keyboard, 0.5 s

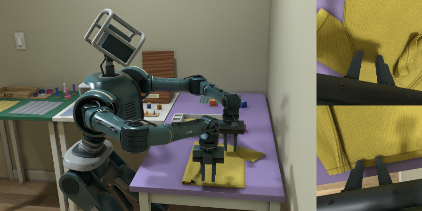R 152 689 1244, -2 100 1, 98 2 -20, 26. L 277 686 1489, -1 100 -2, -98 -1 21, 27. Base. Camera 1497, -1 31 95, 100 5 0

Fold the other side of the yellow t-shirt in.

R> d38 r16 s8 z4 L> d25 r16 s3 k2 z5
